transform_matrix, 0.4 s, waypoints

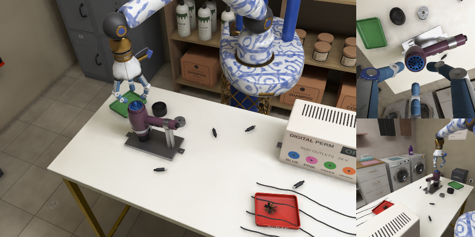R 410 -431 231, 0 1 -100, 97 26 0, 50, tips 0 -33 146, 28 16 146, -28 16 147. Base. Camera 1210 -165 935, -69 -11 -71, -7 99 -9
matrix: -0.259 0.966 -0.002 0.410 0.966 0.259 0.005 -0.431 0.006 -0.001 -1.000 0.231; gripper: 0.050; thumb: 0.000 -0.033 0.146; index: 0.028 0.016 0.146; middle: -0.028 0.016 0.147
base: 0.000 0.000 0.000

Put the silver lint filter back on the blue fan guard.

matrix: -0.259 0.966 -0.002 0.410 0.966 0.259 0.006 -0.431 0.006 -0.001 -1.000 0.235; gripper: 0.055; thumb: 0.000 -0.035 0.146; index: 0.030 0.018 0.146; middle: -0.031 0.018 0.146
